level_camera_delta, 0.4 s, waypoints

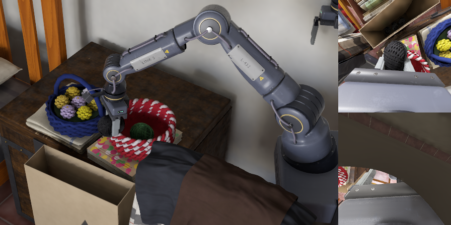R 574 1025 1538, 0 100 0, 100 0 -9, 110. L -129 1208 1293, -7 100 -4, -41 1 91, 41. Camera 2038, 3 66 75, 100 -4 0

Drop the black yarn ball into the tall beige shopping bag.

R500500500500500500500 L453557434499465500499
